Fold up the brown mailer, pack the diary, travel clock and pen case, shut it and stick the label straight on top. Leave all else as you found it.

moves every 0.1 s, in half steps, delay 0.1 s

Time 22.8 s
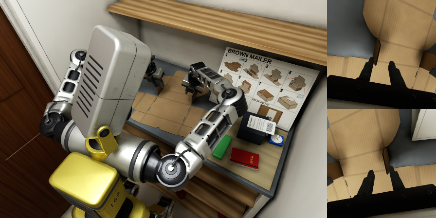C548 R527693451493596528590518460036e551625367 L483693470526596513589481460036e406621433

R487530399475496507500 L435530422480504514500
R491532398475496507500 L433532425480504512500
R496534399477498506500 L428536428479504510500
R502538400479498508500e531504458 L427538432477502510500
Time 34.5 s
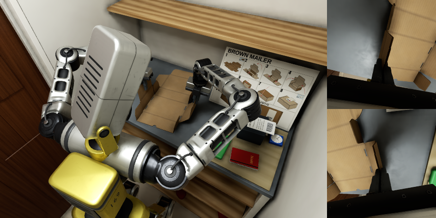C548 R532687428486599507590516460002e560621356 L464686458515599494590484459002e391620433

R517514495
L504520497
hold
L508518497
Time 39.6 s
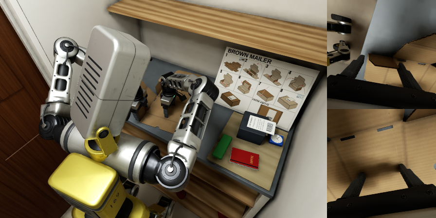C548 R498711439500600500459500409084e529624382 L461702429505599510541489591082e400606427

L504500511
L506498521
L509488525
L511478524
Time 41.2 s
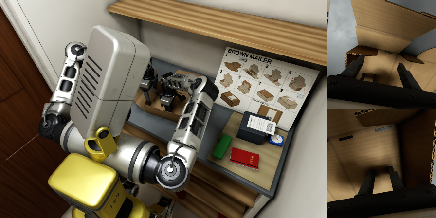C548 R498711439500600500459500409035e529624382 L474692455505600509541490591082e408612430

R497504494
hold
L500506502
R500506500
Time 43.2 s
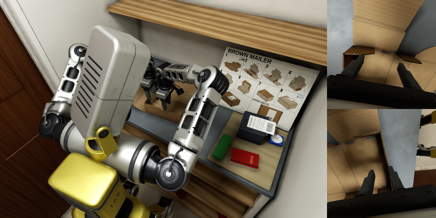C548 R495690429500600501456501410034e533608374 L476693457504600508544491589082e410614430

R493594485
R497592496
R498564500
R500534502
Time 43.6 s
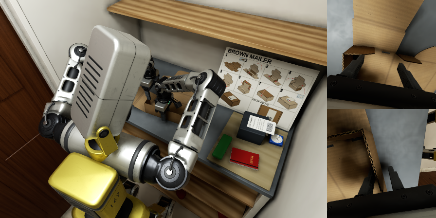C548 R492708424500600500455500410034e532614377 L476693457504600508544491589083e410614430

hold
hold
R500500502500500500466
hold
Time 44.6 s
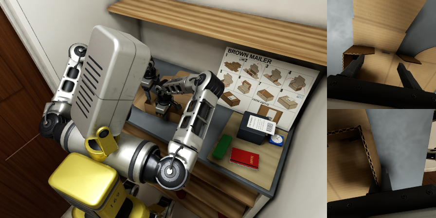C548 R492711424499600500455499411003e531616379 L476693457504600508544491589082e410614430

R500528502
R500530500
hold
hold
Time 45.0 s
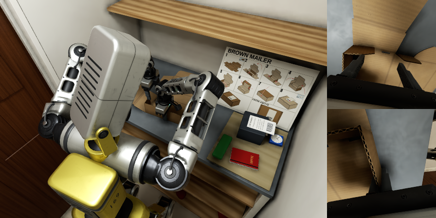C548 R492711424499600500455500411003e531617379 L476693457505599509544490589082e410614430

L496504503
L495490507502502500504
L505476528498502500500
L518470554494502503500
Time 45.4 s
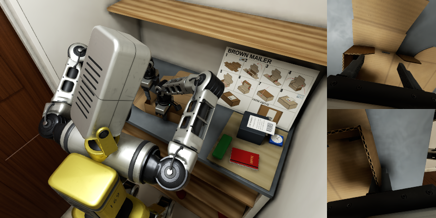C548 R492711425500600501455501411003e531616379 L476693457505599509544489589086e409614430

L532494573
L535520581
L532544573496500503500
L527562558494500503500
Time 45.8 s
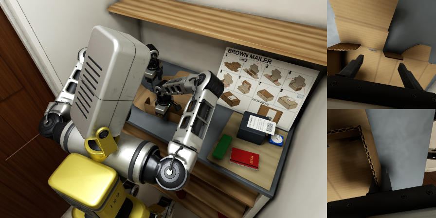C548 R492711425500600501455501411003e531616379 L481690471504600506545493589086e419621430

L518574533494500503500
L507570515496500503500
L498544498496500503500
L494516489496500503500
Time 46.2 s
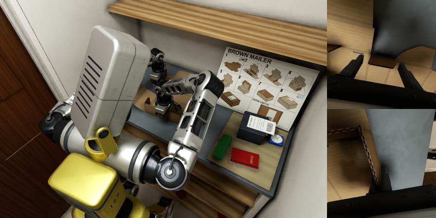C548 R492711425500600501455501411003e531616379 L485703478501600502545498589086e433638428

L491490485496500503500
L491476483496500501500
L489472476494500501500
L488470468492500503497
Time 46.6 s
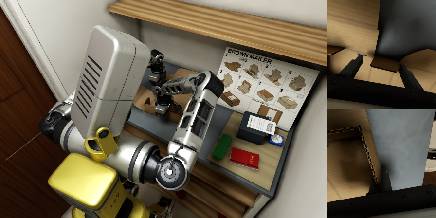C548 R492711425500600501455501411003e531616379 L483702475500600501545499589087e429634429

L487474460489500506500
L483480454487500506500
L481488451487500506500
L478496449489500506500
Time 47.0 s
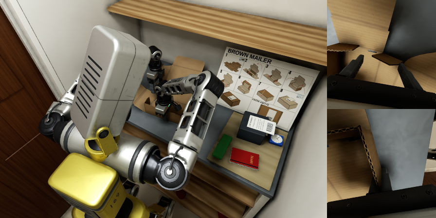C548 R492711425500600501455501411003e531616379 L481695470499600498545502589085e423626431

L478504447
L478514449
L480522455496500501500e470482501
L483530460500502500496e469484500
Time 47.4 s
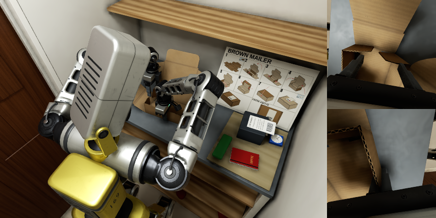C548 R492711425500600501455501411003e531616379 L477692459498600496545505589084e415620431

L487534472500502500500e480494502
L491536483500500500500
hold
hold
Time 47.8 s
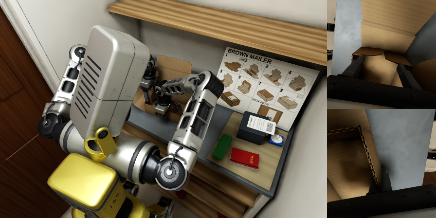C548 R492711425500600501455501411003e531616379 L474694453500600501545500589080e410616431

L497528496
hold
hold
hold
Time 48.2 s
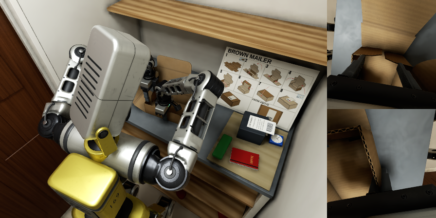C548 R492711425500600502455501411003e531616379 L474694453499600500545500589080e410616431

R500516500
R500504500496498501527
R500502500
hold
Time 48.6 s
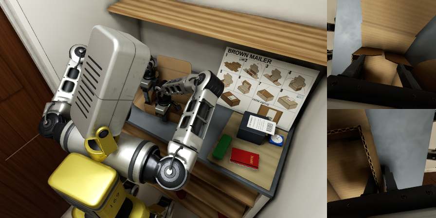C548 R492711424500600501456501410029e531616379 L474694453499600500545500589080e410616431

hold
R501494504
R503458504
R502418502
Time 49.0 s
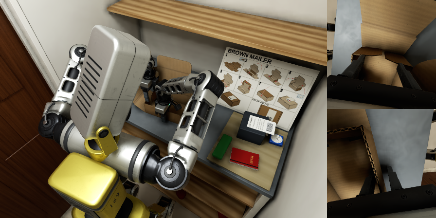C548 R492709424500600500456500410030e531616379 L474694453499600500545501589080e410616431

R506398501500494500500
R516402497502482500500
R545420490506452497500
R572438483509424492500
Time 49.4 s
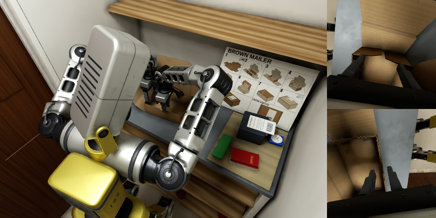C548 R495688423500600502465502406030e534606372 L474694453499600500545501589080e410616431

R588450480508408488500
R594458481508404486482
R598470482504410489500
R603484485501420492500
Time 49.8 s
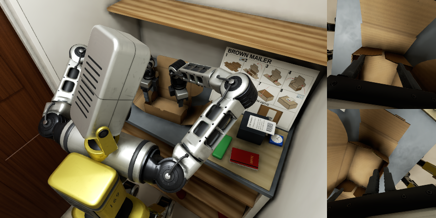C548 R513677418504599510531508405012e549603358 L474694453499600500545501589080e410616431

R604498489499432494500e551526446
R604508493495440497500
R605512495493446497500
R603518495496450499500
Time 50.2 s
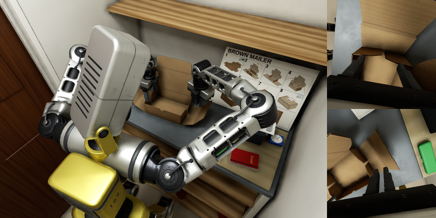C548 R536677415502599510572506431012e560609345 L474694453499600500545501589080e410616431

R591536496500456500500
R574558494502466502500
R546580496508480501500
R518590501515494503538e518538478
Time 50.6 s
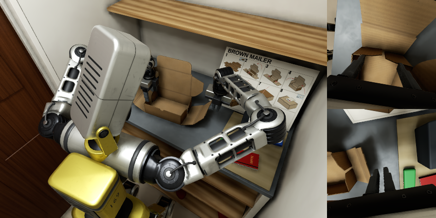C548 R553685414499599511589506454012e567618338 L474694453499600500545501589080e410616431

R486564513524500518500e517534472
R460526528530504531500
R441498543532506531500
R426490552533506524500
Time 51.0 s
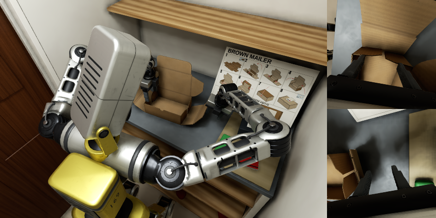C548 R549696417485594529586527457050e571626333 L474694453499600500545501589080e410616431

R421486555535508522500
R423486555536512520500
R427490554533514516500
R430494551529512513500e488492535
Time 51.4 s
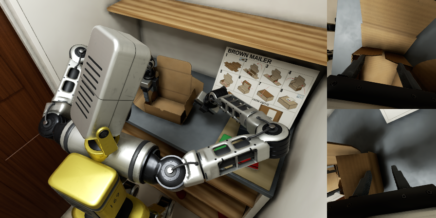C548 R533693428475580554577550461050e571629334 L474694453499600500545501589080e410616431

R433500543518508507500
R437502534506502501500
R455512522494500487500
R482520511485500474500
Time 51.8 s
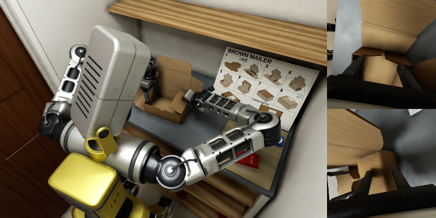C548 R519692436475573564574557464050e568627342 L474694453499600500545501589080e410616431

R495522507482500467500
R499526504481500465500e459468554
R499530504483500464500e457474555
R501534504483500464500e455484555
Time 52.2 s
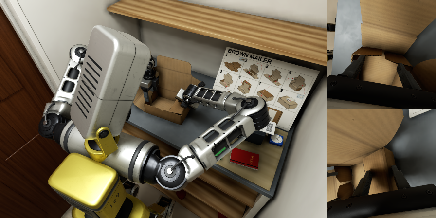C548 R518696437494584554585533458050e562622353 L474694453499600500545501589080e410616431

R503538504482500467500
R504538501484500470497
R506536499487502476500
R510530498490502481492
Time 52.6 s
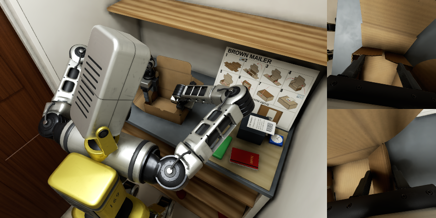C548 R518703437514589544589508456047e553620364 L474694453499600499545501589080e410616431

R512520498494500489500
R514510497497500496488e508510497
R516502497
R515500495498500500490
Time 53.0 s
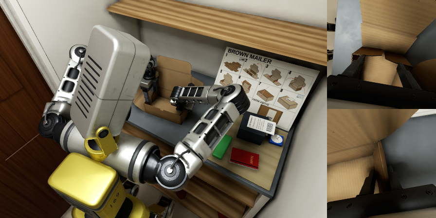C548 R520706436519589541590501456029e550621367 L474694453499600499545501589080e410616431

R516498497498500498488
R514498497500500498490
R512500498500502498490
R508500501500500500493
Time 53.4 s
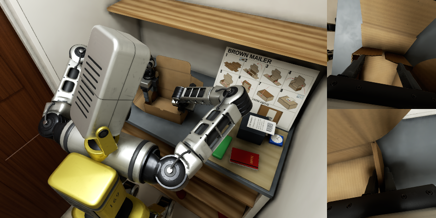C548 R521705435519589541590501456013e552621366 L474694453499600499545501589080e410616431

R506500501500500500494
R506498501500500500495
R504498501500500500495
R504498501500500500506
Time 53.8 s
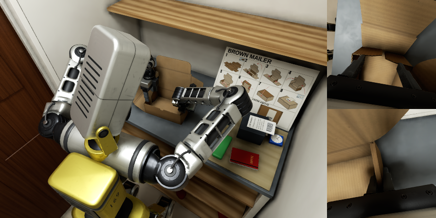C548 R522706435521589541590500455009e552622366 L474694453499600499545501589080e410616431

R504496501
R502496502500500502494
hold
hold
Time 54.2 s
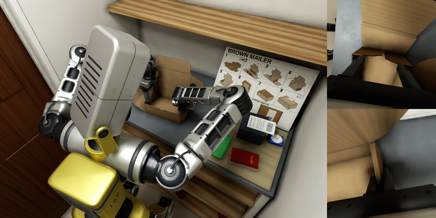C548 R522705435520589541589500455011e552621365 L474694453499600499545501589080e410616431

hold
hold
hold
R505504505500498500500
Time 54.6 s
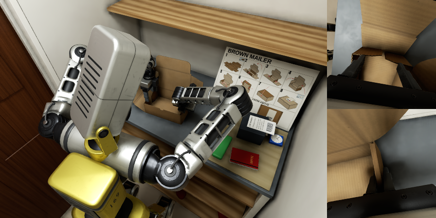C548 R522705435520589541589500455010e552621365 L474694453499600499545501589080e410616431

R503510508
R503514508
R503518508
R501524506
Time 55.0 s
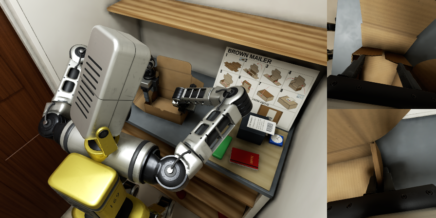C548 R522706435520589541590500456010e552622366 L474694453499600499545501589080e410616431

R501530506
R501534504
R501536506e503528506
R501536506e507534503
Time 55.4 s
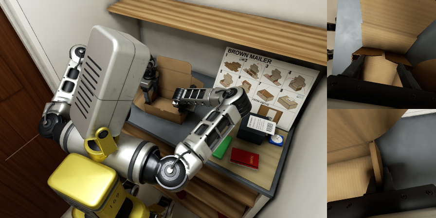C548 R522708435520589541589500455010e552623366 L474694453499600499545501589080e410616431

R501538506e507534503
hold
hold
R501528508
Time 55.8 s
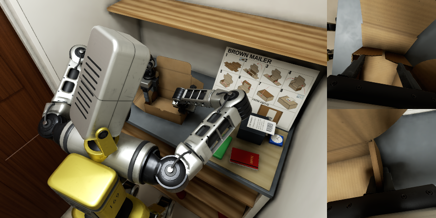C548 R522709435520590539589500455010e553626366 L474694453499600499545501589080e410616431

R501522508
hold
hold
L496516501
L496502501
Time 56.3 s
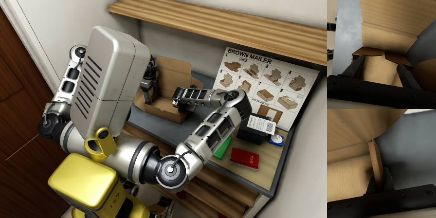C548 R522709435519590538589500455010e553626366 L474694453499600499545501589080e410616431

L498484500
L496464501500506498463
L482448501507538495500
L460444503513572494460
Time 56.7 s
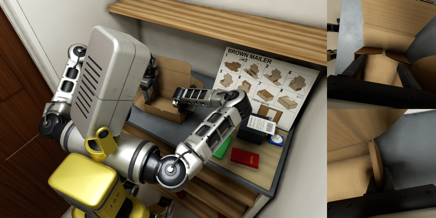C548 R522709435519590538590500456010e553626366 L473690452499600499547502588078e409614430

L444456518511588496465
L435474534508592501500
L429490546505592503500
L424498551503592504500e435518498
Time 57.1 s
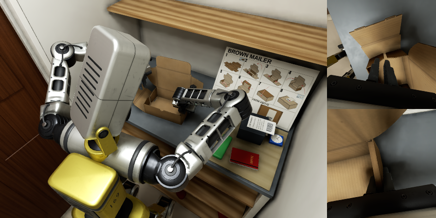C548 R522709435519590538590500456010e553626366 L462680456504600506588493547012e393611430

L423500555503592504500
L425502555505590503500
L437526546506576499500
L450554536508556497500
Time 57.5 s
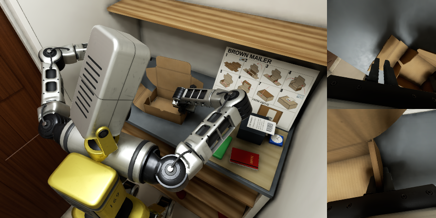C548 R522709435519590538590500456010e553626366 L446679466506600506598495481012e380616429

L469578522507530493500
L490586510506510487538
L520560498501500471500
L547524489494498458500
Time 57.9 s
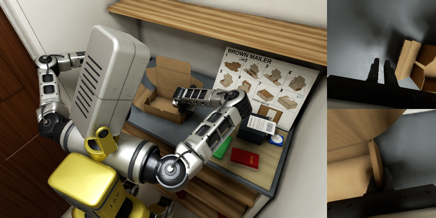C548 R522709435519590538590500456010e553626366 L438693471514599508589491456027e371625429

L572498481496496454500e479522494
L585492476502494457500e491510498
L597488472505492460500
L595490474507488462500
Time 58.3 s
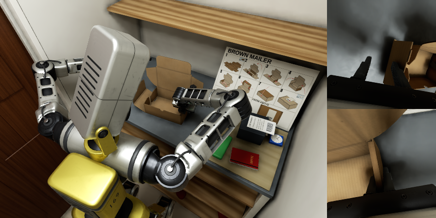C548 R522709435519591538590500456010e553626366 L451695467544590508583463459050e367630428

L589494477510486464500
L585498478509486470500
L577502476505492483500
L565508476
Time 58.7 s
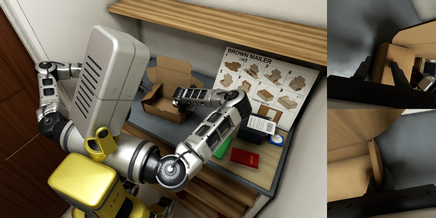C548 R522709435519591538590500456010e553626366 L468692462563576516575446463050e369631429

L545514481506500513500e556476516
L523518494511500528500e561466513
L510520500514500534500
L508526501514500534500
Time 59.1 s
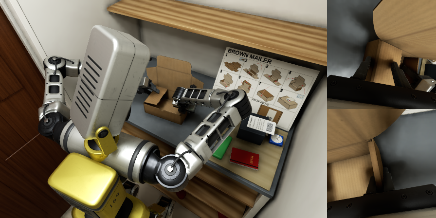C548 R522709435519590538590500456010e553626366 L478693457561576521577449462051e380627432

L508534501517500536500
L506538501515500536500
L504542501514500532500
L503544504512500530497
